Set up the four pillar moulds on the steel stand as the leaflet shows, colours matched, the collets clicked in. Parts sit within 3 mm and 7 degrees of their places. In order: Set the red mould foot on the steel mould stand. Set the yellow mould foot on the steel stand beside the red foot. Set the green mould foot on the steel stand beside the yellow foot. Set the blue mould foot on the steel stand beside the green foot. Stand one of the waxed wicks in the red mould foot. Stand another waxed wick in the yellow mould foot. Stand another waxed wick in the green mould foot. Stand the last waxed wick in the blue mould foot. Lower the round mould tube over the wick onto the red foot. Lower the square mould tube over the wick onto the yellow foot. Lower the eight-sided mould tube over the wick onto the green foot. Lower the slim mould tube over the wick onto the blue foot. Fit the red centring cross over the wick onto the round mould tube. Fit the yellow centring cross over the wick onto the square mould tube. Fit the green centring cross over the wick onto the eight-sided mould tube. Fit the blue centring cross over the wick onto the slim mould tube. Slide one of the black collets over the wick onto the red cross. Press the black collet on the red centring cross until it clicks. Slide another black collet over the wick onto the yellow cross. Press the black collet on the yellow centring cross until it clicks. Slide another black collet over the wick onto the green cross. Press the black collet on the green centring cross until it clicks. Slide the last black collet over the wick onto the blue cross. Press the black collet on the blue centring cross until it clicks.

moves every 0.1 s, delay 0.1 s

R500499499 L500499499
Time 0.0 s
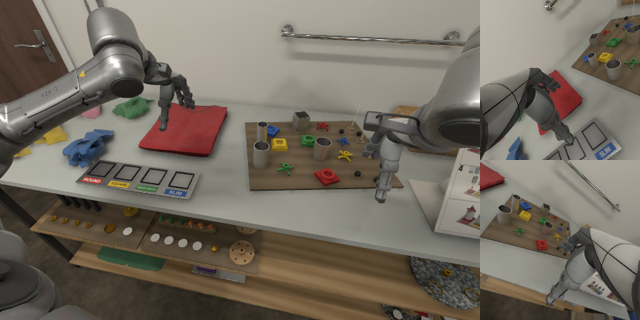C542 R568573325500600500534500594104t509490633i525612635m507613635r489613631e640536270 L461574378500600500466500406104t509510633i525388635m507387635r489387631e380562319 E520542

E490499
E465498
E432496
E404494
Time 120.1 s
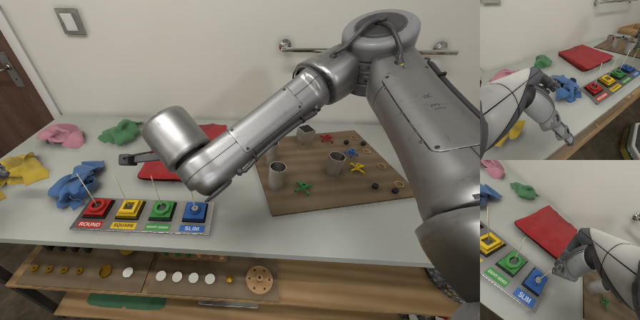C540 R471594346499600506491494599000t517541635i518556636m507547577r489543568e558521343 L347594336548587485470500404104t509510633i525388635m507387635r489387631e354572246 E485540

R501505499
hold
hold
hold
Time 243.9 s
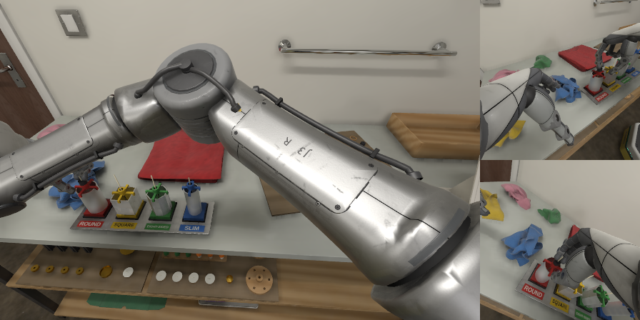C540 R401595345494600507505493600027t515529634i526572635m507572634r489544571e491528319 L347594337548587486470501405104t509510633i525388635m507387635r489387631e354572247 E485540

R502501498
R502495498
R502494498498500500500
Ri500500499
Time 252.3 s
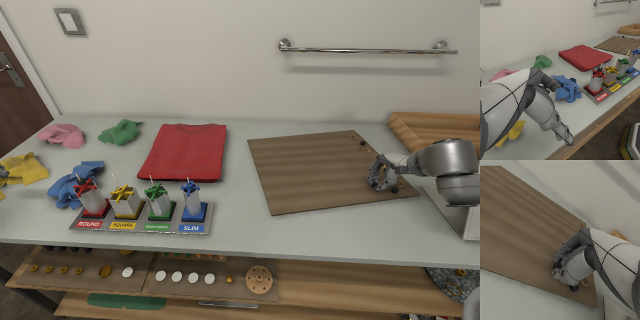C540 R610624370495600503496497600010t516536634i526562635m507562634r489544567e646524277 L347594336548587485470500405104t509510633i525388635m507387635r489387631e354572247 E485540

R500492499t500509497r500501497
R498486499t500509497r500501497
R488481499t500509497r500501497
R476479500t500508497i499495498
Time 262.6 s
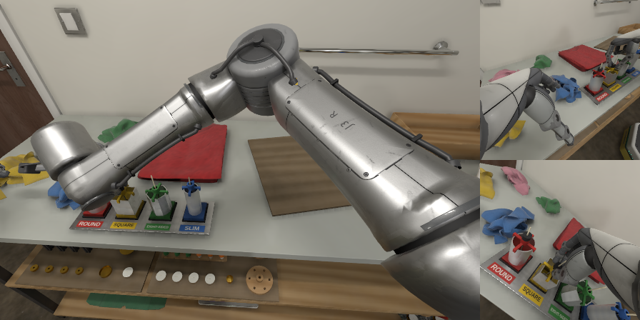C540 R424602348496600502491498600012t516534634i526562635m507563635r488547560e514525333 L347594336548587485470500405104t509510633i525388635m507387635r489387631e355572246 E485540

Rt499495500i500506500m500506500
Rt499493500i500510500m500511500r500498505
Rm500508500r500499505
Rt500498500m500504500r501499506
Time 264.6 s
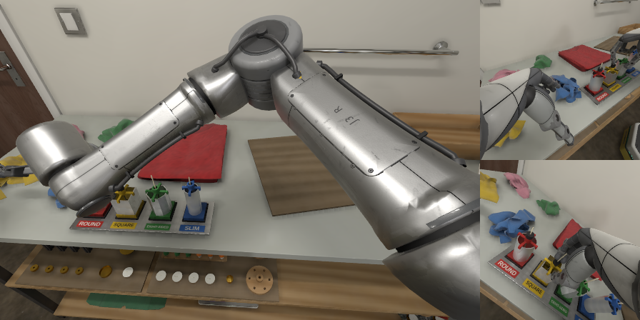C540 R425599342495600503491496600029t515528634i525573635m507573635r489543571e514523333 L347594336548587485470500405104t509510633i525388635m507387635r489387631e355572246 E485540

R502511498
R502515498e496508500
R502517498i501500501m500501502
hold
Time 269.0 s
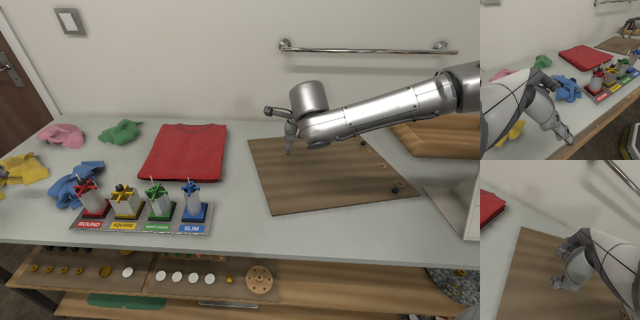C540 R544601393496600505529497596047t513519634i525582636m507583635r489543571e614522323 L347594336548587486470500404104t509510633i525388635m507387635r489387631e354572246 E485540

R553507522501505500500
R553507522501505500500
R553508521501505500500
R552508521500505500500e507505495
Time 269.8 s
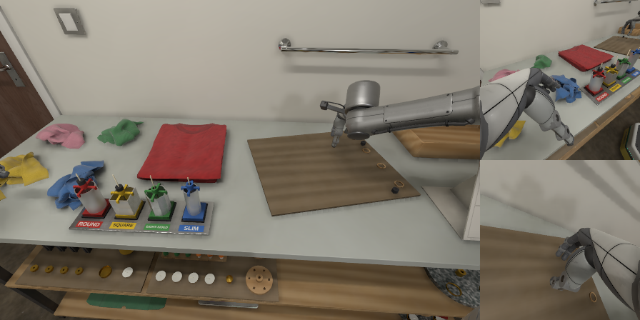C540 R590609413496600505542497591047t513519634i525582636m507583635r489543571e625527315 L347594336548587485470500404104t509510633i525388635m507387635r489387631e354572246 E485540

R552508521501504500500
R550507521501504500500
R547507520
R539505516501502499500
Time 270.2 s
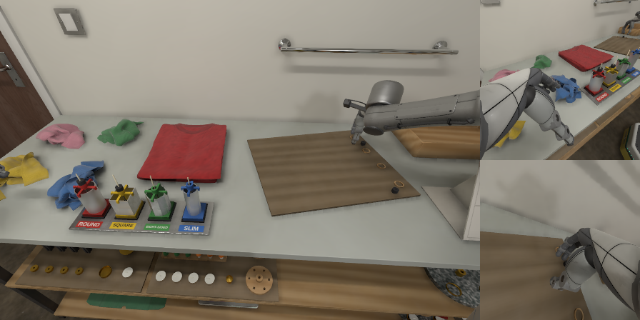C540 R612613422496600505547498588047t513519634i525582636m507583635r489543571e625530316 L347594336548587486470500404104t509510633i525388635m507387635r489387631e354572246 E485540

R528504511501502499500
R515502506
hold
hold
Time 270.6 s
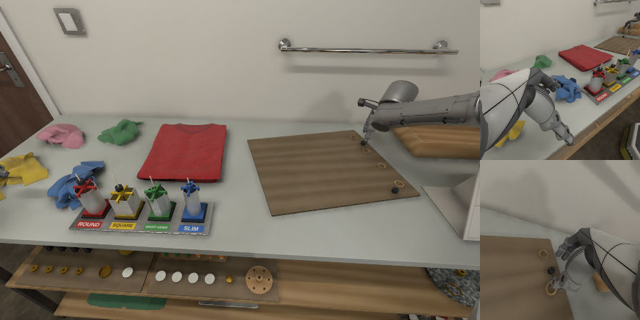C540 R625615427497600505549497587047t513519634i525582636m507583635r489543571e623534318 L347594336548587485470500404104t509510633i525388635m507387635r489387631e354572246 E485540

hold
hold
R500499499
R500500499t500502500i500498500m500498500
R500508499t501505500i500495500m500495500
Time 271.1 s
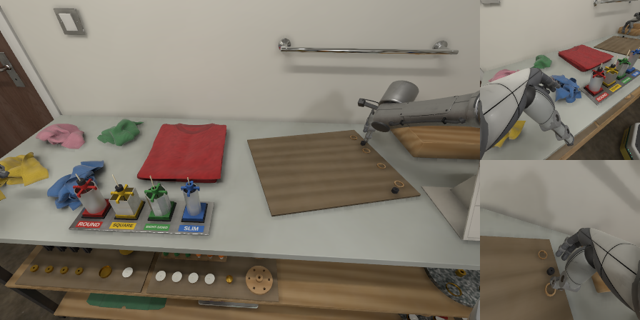C540 R625615428497600506549497587047t513519634i525582636m507583635r489543571e623534318 L347594336548587485470500404104t509510633i525388635m507387635r489387631e354572246 E485540

R500517499t501508500i500491500m500492500e493508509
R500521499t502510500i500490500m500490500
R500517499t502510500i500489500m500489500
R500510498t501509500i500489500m500489500
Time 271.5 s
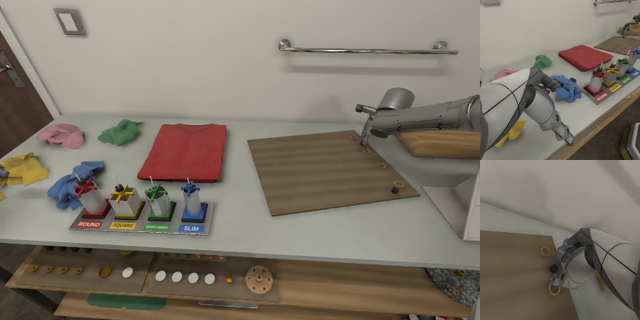C540 R625621428497600505549497587031t515527634i525574636m507575635r489543571e622536320 L347594336548587485470500405104t509510633i525388635m507387635r489387631e354572246 E485540

Rt501509501i500494500m500495500
Rt501504501i500495500m500495500
Rt500501500i500499500m500496500
Rt500502498i499496499m500498499
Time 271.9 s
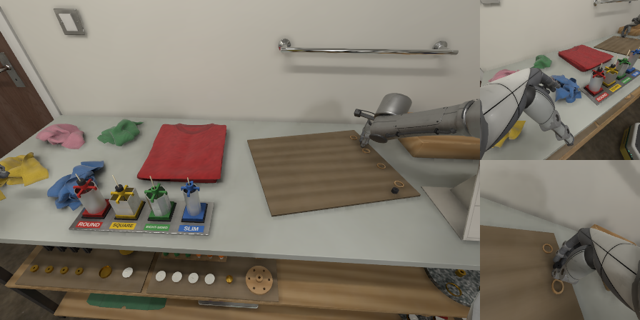C540 R625624428497600506549497587013t516536635i526565636m507565635r489543571e621538320 L347594336548587485470500405104t509510633i525388635m507387635r489387631e354572246 E485540

Rt501508497i499495498m500498498r500500497
Rt501512496i499494498m499497498
Rt501511497r500500497
Rt501510497i499494498m500496499r500500497
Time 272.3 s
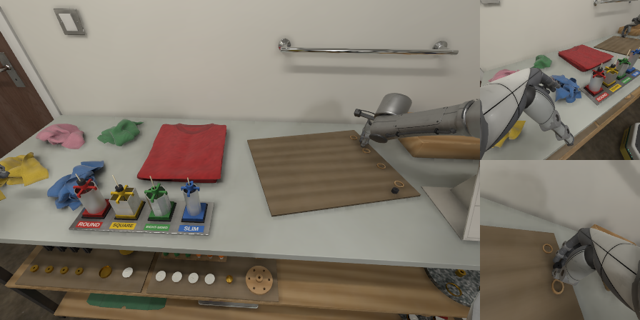C540 R625624428497600506549497587011t516536634i525563636m507563635r489544569e621538320 L347594336548587485470500405104t509510633i525388635m507387635r489387631e354572246 E485540

Rt500510497i499493498r500500497
Rt500510497r500500497
Rt500510497r500501497
R499499499t500510497r500501497
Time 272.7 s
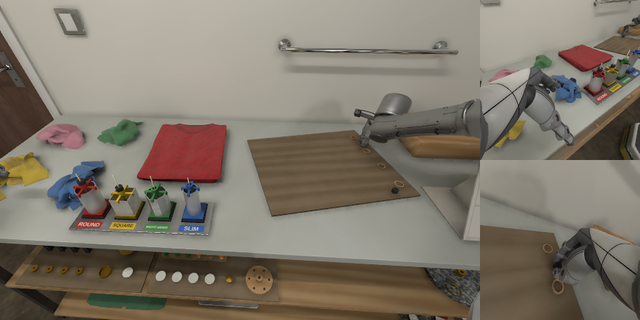C540 R625624428497600506549497587010t516537634i526563636m507563635r489544565e621538320 L347594336548587485470500405104t509510633i525388635m507387635r489387631e354572246 E485540

Rt500510497r500501497
Rt500510497
Rt500510497r500501498
Rt500510497
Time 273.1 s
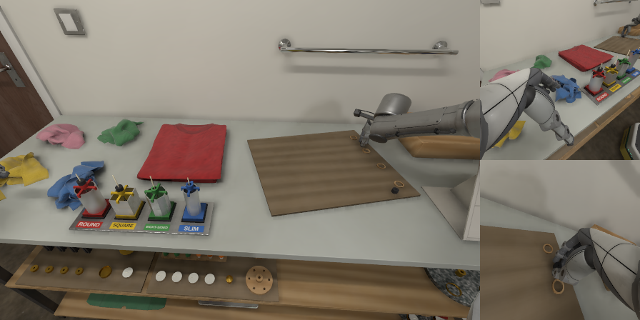C540 R625624428497600506549497587010t516537634i526563636m507563635r489545561e621538320 L347594336548587485470500405104t509510633i525388635m507387635r489387631e354572246 E485540

Rt500510497r499502499
R500495499t500510497
R500489499t500510497
R495487496t500510497
R486488492t500510497
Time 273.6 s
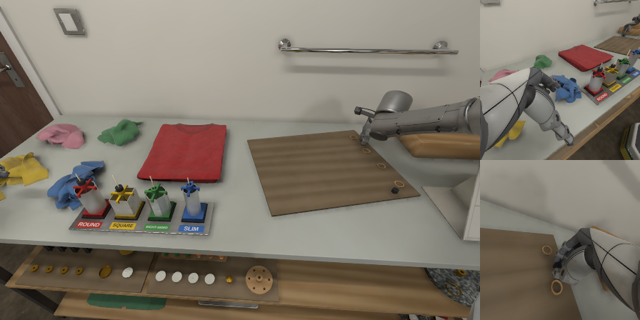C540 R624621427497600506549497587010t516537634i526563636m507563635r488547560e622537320 L347594336548587485470500405104t509510633i525388635m507387635r489387631e354572246 E485540

R474488487500499500500t500510497
R462488482500498500500t500510497
R455488479500498500500t500510497e502488495
R451489477499497501500t500510497
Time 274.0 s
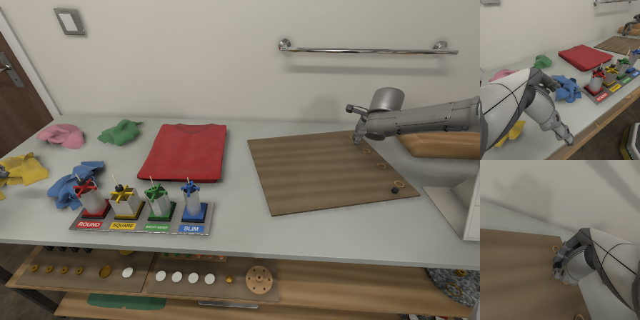C540 R612617422497600506548496588010t516537634i526563636m507563635r488547560e624533316 L347594336548587485470500405104t509510633i525388635m507387635r489387631e354572246 E485540

R450490476499497501500t500510497
R450490476499496501500t500510497
R450490477499496500500t500510497e494493504
R450490477499496500500t500510497e492492506
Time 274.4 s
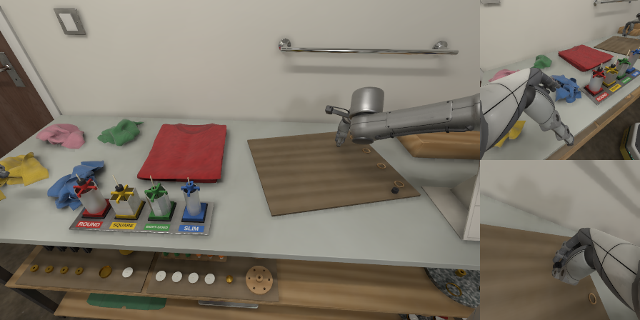C540 R591612412497600506544496590010t516537634i526563636m507563635r488547560e625529315 L347594336548587485470500405104t509510633i525388635m507387635r489387631e354572246 E485540

R450490476499496501500t500510497e490493508
R450490476499496501500t500510497
R450491477500495500500t500510497
R450491477500495500500t500510497
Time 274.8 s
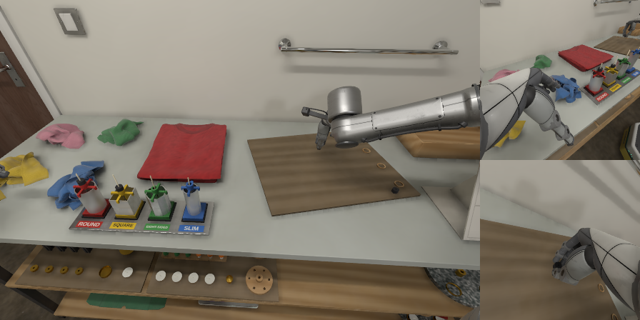C540 R569608402496600505538496592010t516537634i526563636m507563635r488547560e622526317 L347594336548587485470500405104t509510633i525388635m507387635r489387631e354572246 E485540

R450491477499495501500t500510497e482496515
R451490477499495501500t500510497e479494516
R451490476499495500500t500510497e477494517
R451490476499495500500t500510497e474496518
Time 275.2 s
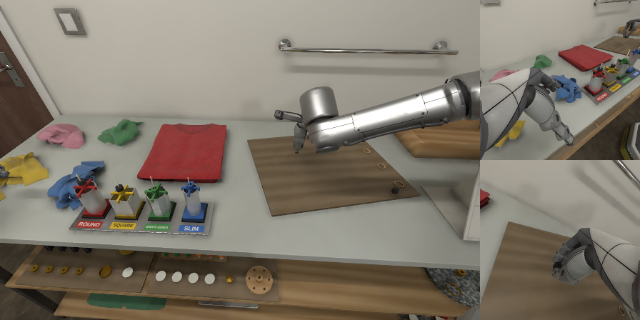C540 R547604393496600505532496595010t516537634i526563636m507563635r488547560e616524322 L347594336548587485470500405104t509510633i525388635m507387635r489387631e354572246 E485540

R451490477500496500500t500510497e473495518
R451490477500496500500t500509497e471494518
R451490477500495500500t500509497e468495518
R451490477499495500500t500509497e465496518
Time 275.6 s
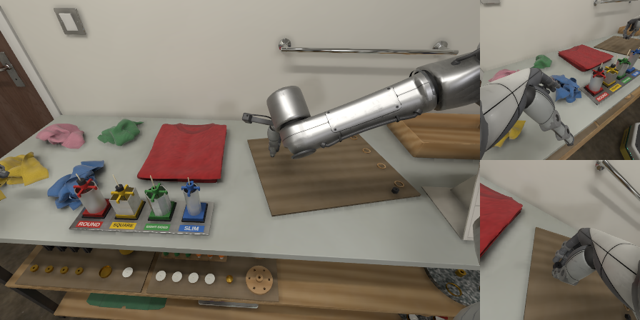C540 R526600383496600505525496597010t516537634i526563636m507563635r488547560e605522329 L347594336548587485470500405104t509510633i525388635m507387635r489387631e354572246 E485540

R452491477499495500500t500510497e464494516
R451490477500495501500t500510497e461494515
R451490477500495501500t500510497e459496514
R452490477500496500500t500510497e457494512
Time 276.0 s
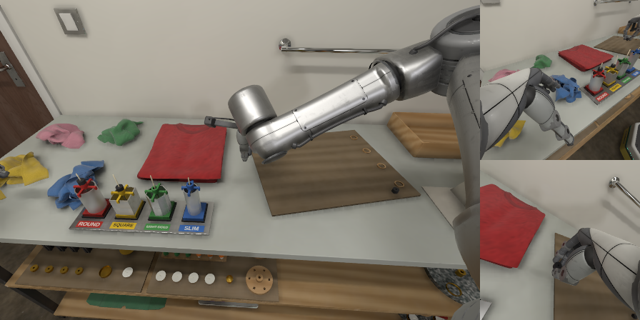C540 R504596373495600504518496598010t516536634i526563636m507563635r488547560e590519336 L347594336548587485470500405104t509510633i525388635m507387635r489387631e354572246 E485540

R452490477500496500500t500510497e455494510
R451490477499496501500t500510497e455496508
R452490477499496501500t500510497e453495505
R452490477500496500500t500510497
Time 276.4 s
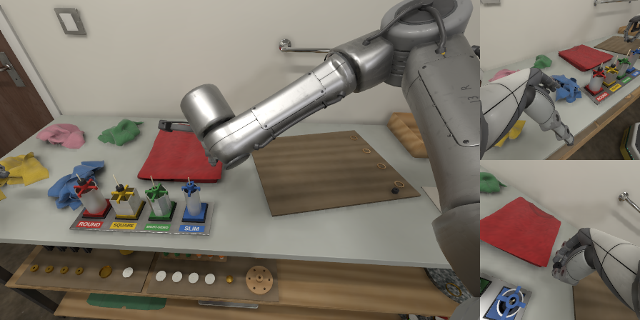C540 R483593363495600503512497599010t516536634i526563636m507563635r488547560e571516340 L347594336548587485470500405104t509510633i525388635m507387635r489387631e354572246 E485540

R452489476500496500500t500510497
R452489477500497501500t500510497
R454490478500497501500t500510497i498493497e453497495
R457491479t500510497e454495492
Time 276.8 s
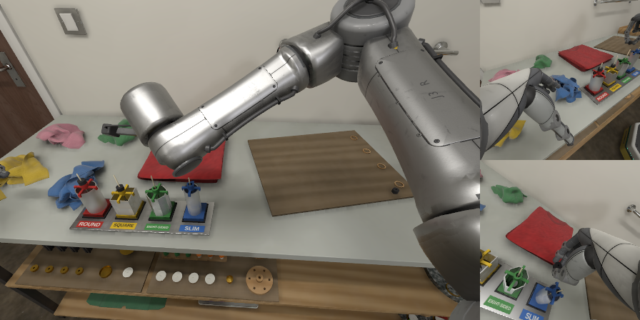C540 R462588354495600503507497600010t516536634i526563636m507563635r488547560e551514341 L347594336548587485470500405104t509510633i525388635m507387635r489387631e355572246 E485540

R464492482501498501500t500510498
R475494487501498501500t500510498i499493498m500497499
R488497492t500510497
R497498497t500510497
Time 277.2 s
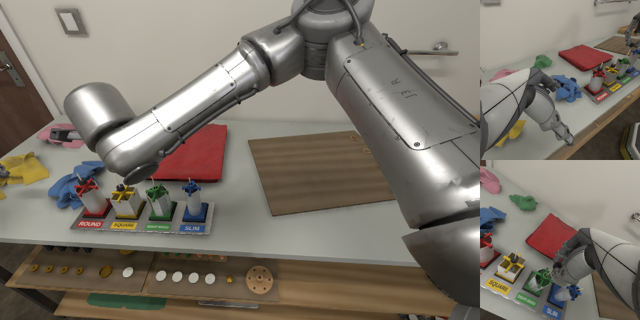C540 R448586347495600504504497600010t516536634i525563635m507563635r488547560e535512338 L347594336548587485470500405104t509510633i525388635m507387635r489387631e355572246 E485540

Rt500510497
Rt500510497
R501499499t500510497
Rt500510497
Rt500510497
R502499500t500510497
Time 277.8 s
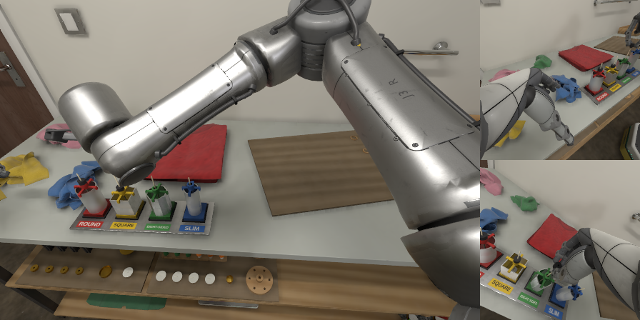C540 R447586347494600504504497600010t516536634i526563636m507563635r488547560e534512337 L347594336548587485470500405104t509510633i525388635m507387635r489387631e355572246 E485540

Rt500510497
R502499499t500510497
Rt500510497
Rt500510497
R502500499t500510497
R503501499t500510497
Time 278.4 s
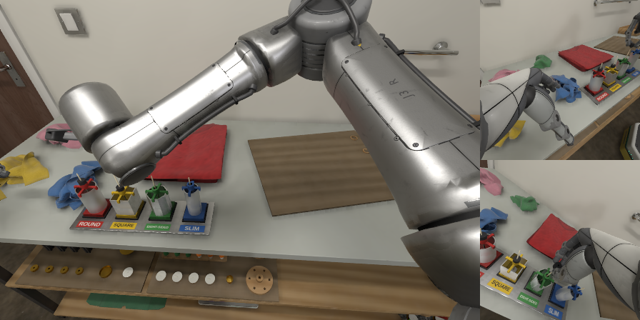C540 R447586347494600504504497600010t516536634i526563636m507563635r488547560e534512337 L347594336548587485470500405104t509510633i525388635m507387635r489387631e355572246 E485540

R504503499t500510497
R504504498t500510497
R503504498t500510497
R502504499t500510497
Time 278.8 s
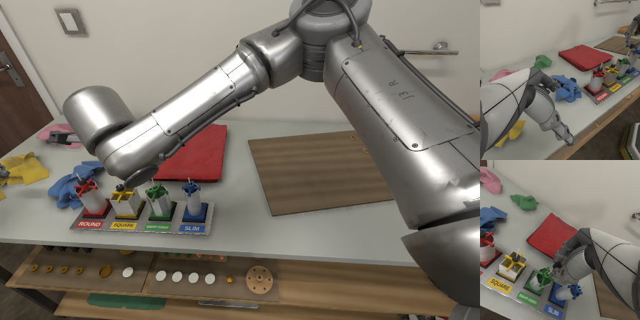C540 R448587347494600504504497600010t516536634i526563636m507563635r488547560e535513338 L347594336548587485470500405104t509510633i525388635m507387635r489387631e355572246 E485540

R501505499t499510497
R501505499t499510497
R501504500t499510497
R501504500t499510497
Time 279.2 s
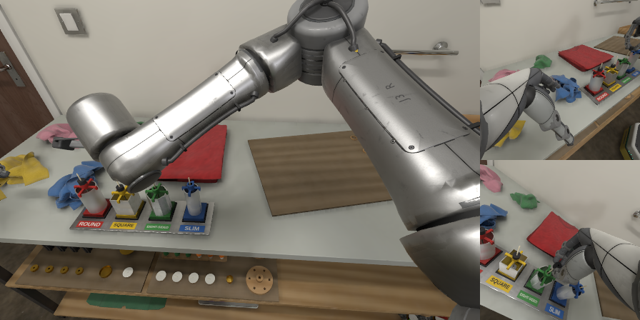C540 R448589346494600504504497600010t516536634i526563636m507563635r488547560e534515338 L347594336548587485470500405104t509510633i525388635m507387635r489387631e355572246 E485540

R501505499t499510497
R502505499t499510497
R502505499t499510497
R501505499t499510497
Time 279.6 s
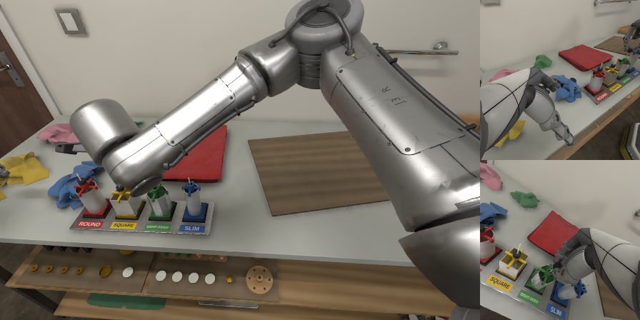C540 R448592347494600504504497600010t516536634i526563636m507563635r488547560e534516339 L347594336548587485470500405104t509510633i525388635m507387635r489387631e355572246 E485540

R501505499t499510497
R501505499t499510497
R501505499t499510497
R501504499t499510497
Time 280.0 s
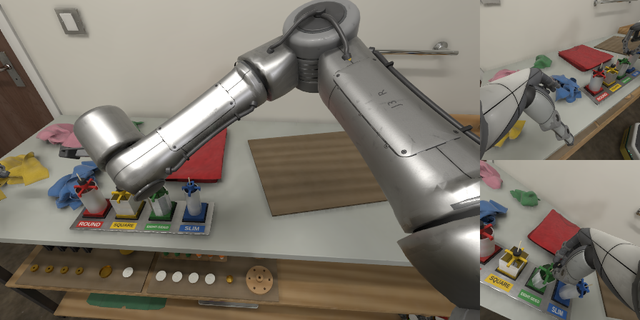C540 R448594347494600504504497600010t516536634i526563636m507563635r488547560e534518339 L347594336548587485470500405104t509510633i525388635m507387635r489387631e355572246 E485540

R501504499t499510497
R501505499t499510497e496501499
R501505499t499510497e496501499
R502504499t499510497e497504500
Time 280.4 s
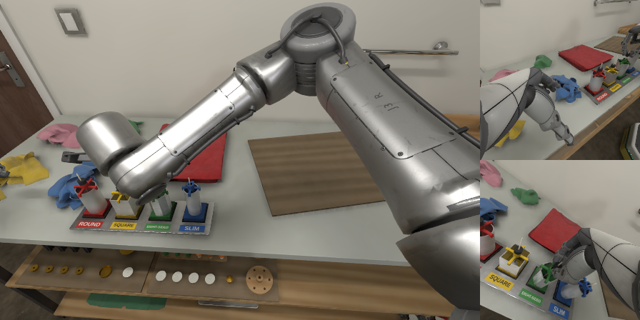C540 R448597346494600504504497600010t516536634i526563636m507563635r488547560e533519339 L347594336548587485470500405104t509510633i525388635m507387635r489387631e355572246 E485540

R502504499t499510497
R502504499t499510497
R501504499t499510497
R501503499t499510497
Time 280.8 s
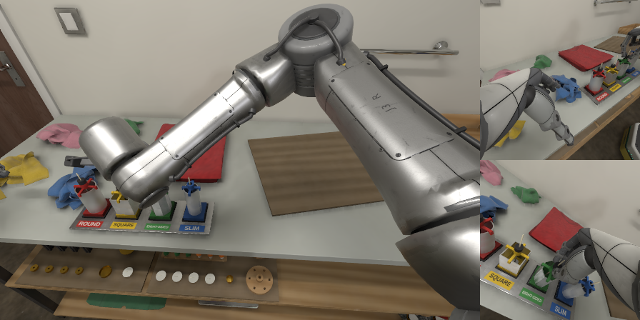C540 R448599346494600504504497600010t516536634i526563636m507563635r488547560e533520339 L347594336548587485470500405104t509510633i525388635m507387635r489387631e355572246 E485540

Rt499510497
Rt499510497
Rt499509497
R501501500t499509497
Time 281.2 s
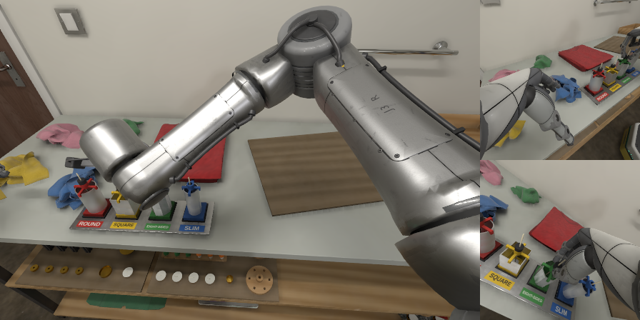C540 R448599347494600504504496600010t516537634i526563636m507563635r488547560e532520340 L347594336548587486470500404104t509510633i525388635m507387635r489387631e355572246 E485540

R501499500t499509497
R502497499t499510497
R502497499t499510497
Rt499510498
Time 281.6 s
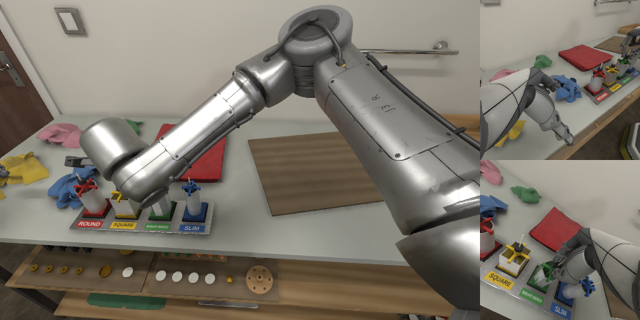C540 R448599346494600504504497600010t516536634i526563636m507563635r488547560e533520339 L347594336548587485470500405104t509510633i525388635m507387635r489387631e355572246 E485540

Rt499510498
Rt499510497
Rt499510497
R501500500t499510497
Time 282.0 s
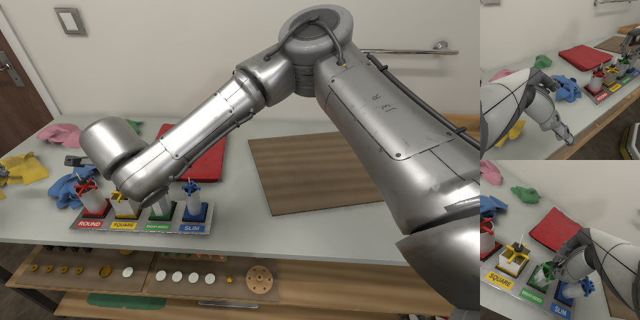C540 R448598346494600504504497600010t516536634i526563636m507563635r488547560e533520339 L347594336548587486470500405104t509510633i525388635m507387635r489387631e355572246 E485540

R500501500501500499500t499510497
R500502500t499510497
R501502499t499510497
Rt499510497
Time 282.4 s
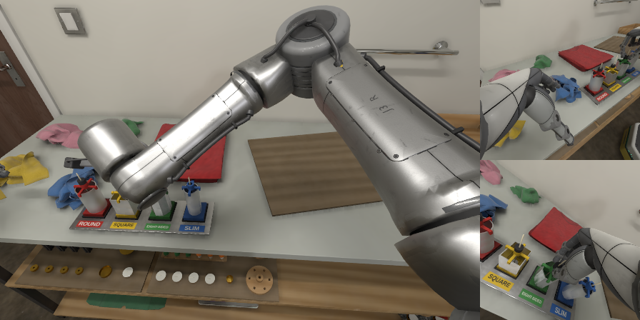C540 R448599347495600504504496600010t516536634i526563636m507563635r488547560e532520339 L347594336548587485470500405104t509510633i525388635m507387635r489387631e355572246 E485540

Rt499510497
R501500499t499510497
Rt499510497
Rt499510497
Rt499510497
Rt500505499i499497499m500499500
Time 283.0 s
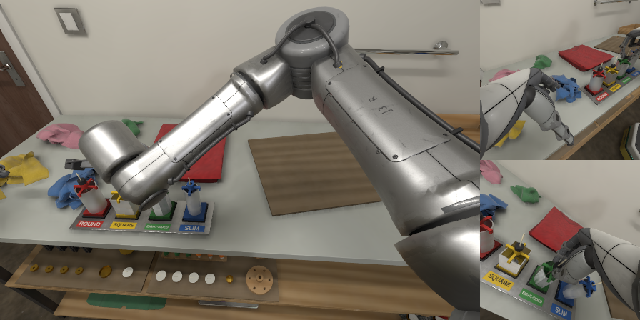C540 R448600347495600504504496600010t516536634i526563636m507563635r488547560e532521339 L347594336548587485470500405104t509510633i525388635m507387635r489387631e355572246 E485540

Rt500499500i500499500m500499500
Ri500501500m500501500
hold
Rt500499500i500501500m500502500
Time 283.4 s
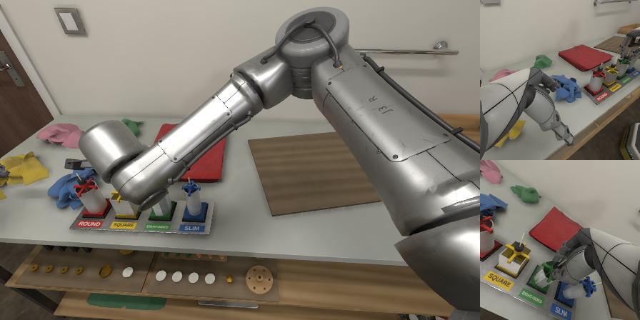C540 R448600347495600504504496600013t516535634i526564636m507564635r488547560e532521339 L347594336548587485470500405104t509510633i525388635m507387635r489387631e355572246 E485540

Ri500501500
Rt499495500i500506500m500505500
Rt499493500i500509500m500508500r500498505
Rt499495500i500507500r500499505
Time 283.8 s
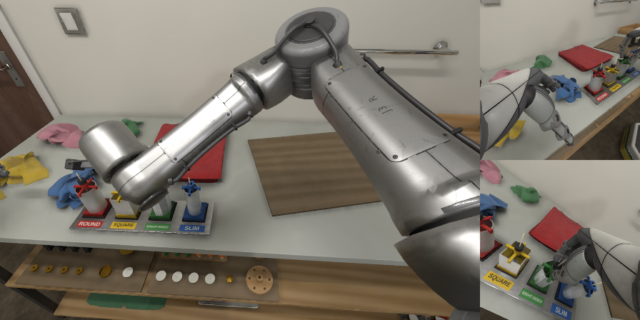C540 R448600347495600504504496600020t515532634i526568636m507567635r488547560e532521339 L347594336548587485470500405104t509510633i525388635m507387635r489387631e355572246 E485540

Rt500498500r501499506
Rr501499506
hold
Rr500498504
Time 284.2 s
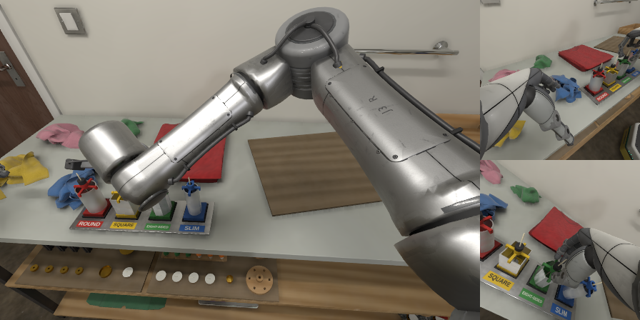C540 R448600347495600504504496600028t515528634i526573636m507573635r489545568e532521339 L347594336548587485470500405104t509510633i525388635m507387635r489387631e355572246 E485540

Rr500499502
R502496499
R502491499
R501488498500500501500
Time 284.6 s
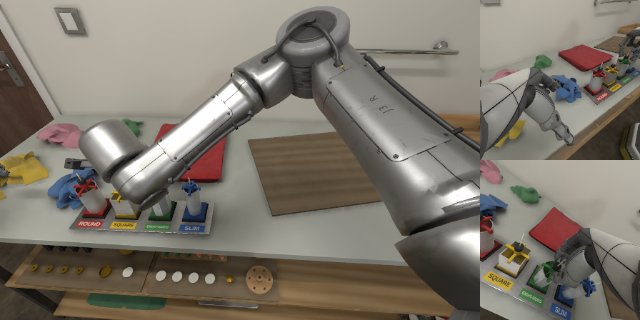C540 R448599347495600504504496600028t515528634i526573636m507573635r489543571e532521339 L347594336548587485470500405104t509510633i525388635m507387635r489387631e355572246 E485540

R501490497
R501493494
R501496490
R500498489
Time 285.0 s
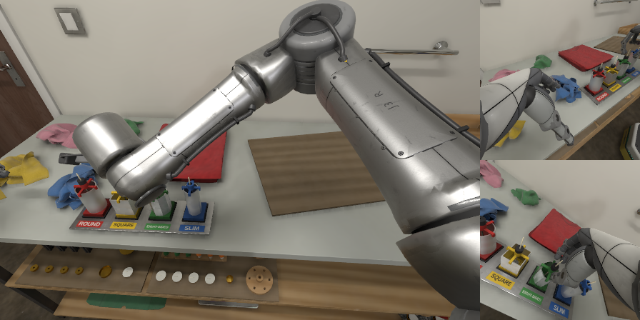C540 R448596345494600504504496600028t515528634i526573636m507573635r489543571e532519339 L347594336548587485470500404104t509510633i525388635m507387635r489387631e355572246 E485540

R500499491
R501501493499500500500
R501503496
R501506499
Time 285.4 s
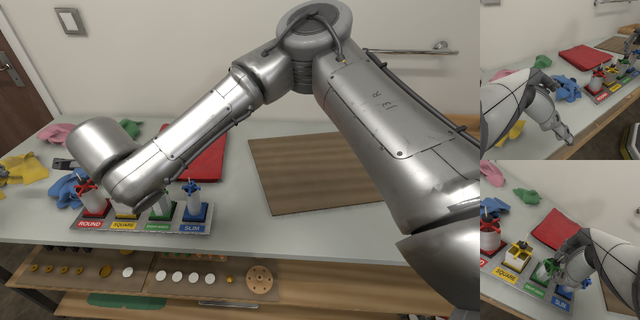C540 R448596342494600504504496600028t515528634i526573636m507573635r489543571e531518339 L347594336548587485470500405104t509510633i525388635m507387635r489387631e355572246 E485540

R502509499
R502512498e496507501
R502516498m499501501e495508501
R502517498
